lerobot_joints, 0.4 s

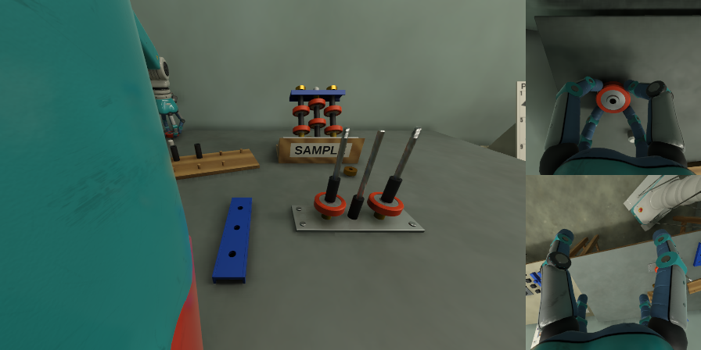R joints 123 57 -89 87 125 -98 -35, 447 -184 368, 0 0 -100, 0 100 0, 126, tips 0 -73 123, 72 0 123, 0 72 123, -72 0 123. L joints 59 99 -130 47 -20 54 -55, 180 842 18, 1 6 -100, 97 22 2, 45, tips 0 28 123, 29 0 124, 0 -30 123, -29 0 123. Torso joints 448. Base. Head 58 30. Camera 124 77 216, 46 74 -50, 85 -53 0
{"right_j1.pos": 122.8, "right_j2.pos": 57.0, "right_j3.pos": -89.1, "right_j4.pos": 86.7, "right_j5.pos": 124.7, "right_j6.pos": -97.9, "right_j7.pos": -35.2, "right_grip.pos": 100, "right_thumb_x.pos": 0.0, "right_thumb_y.pos": -72.6, "right_thumb_z.pos": 123.2, "right_index_x.pos": 72.4, "right_index_y.pos": 0.0, "right_index_z.pos": 123.3, "right_middle_x.pos": 0.0, "right_middle_y.pos": 72.4, "right_middle_z.pos": 123.3, "right_ring_x.pos": -72.4, "right_ring_y.pos": 0.0, "right_ring_z.pos": 123.3, "left_j1.pos": 58.9, "left_j2.pos": 98.8, "left_j3.pos": -129.7, "left_j4.pos": 47.4, "left_j5.pos": -19.8, "left_j6.pos": 53.6, "left_j7.pos": -54.9, "left_grip.pos": 36, "left_thumb_x.pos": 0.0, "left_thumb_y.pos": 28.5, "left_thumb_z.pos": 123.3, "left_index_x.pos": 28.7, "left_index_y.pos": 0.0, "left_index_z.pos": 123.8, "left_middle_x.pos": 0.0, "left_middle_y.pos": -30.1, "left_middle_z.pos": 123.3, "left_ring_x.pos": -29.4, "left_ring_y.pos": 0.0, "left_ring_z.pos": 123.4, "t1.pos": 447.7, "forward.pos": 0.0, "left.pos": 0.0, "turn_left.pos": 0.0, "pan.pos": 58.1, "tilt.pos": 29.9}

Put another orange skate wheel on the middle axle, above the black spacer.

{"right_j1.pos": 122.8, "right_j2.pos": 57.0, "right_j3.pos": -89.1, "right_j4.pos": 86.5, "right_j5.pos": 124.7, "right_j6.pos": -97.9, "right_j7.pos": -35.2, "right_grip.pos": 100, "right_thumb_x.pos": 0.0, "right_thumb_y.pos": -72.5, "right_thumb_z.pos": 123.2, "right_index_x.pos": 72.3, "right_index_y.pos": 0.0, "right_index_z.pos": 123.3, "right_middle_x.pos": 0.0, "right_middle_y.pos": 72.3, "right_middle_z.pos": 123.3, "right_ring_x.pos": -72.3, "right_ring_y.pos": 0.0, "right_ring_z.pos": 123.3, "left_j1.pos": 78.1, "left_j2.pos": 116.4, "left_j3.pos": -120.2, "left_j4.pos": 73.3, "left_j5.pos": -58.5, "left_j6.pos": 57.6, "left_j7.pos": -27.9, "left_grip.pos": 22, "left_thumb_x.pos": 0.0, "left_thumb_y.pos": 14.2, "left_thumb_z.pos": 118.1, "left_index_x.pos": 7.4, "left_index_y.pos": 0.0, "left_index_z.pos": 114.6, "left_middle_x.pos": 0.0, "left_middle_y.pos": -9.7, "left_middle_z.pos": 115.2, "left_ring_x.pos": -8.0, "left_ring_y.pos": 0.0, "left_ring_z.pos": 115.2, "t1.pos": 447.5, "forward.pos": 0.0, "left.pos": 0.0, "turn_left.pos": 0.0, "pan.pos": 58.0, "tilt.pos": 29.9}
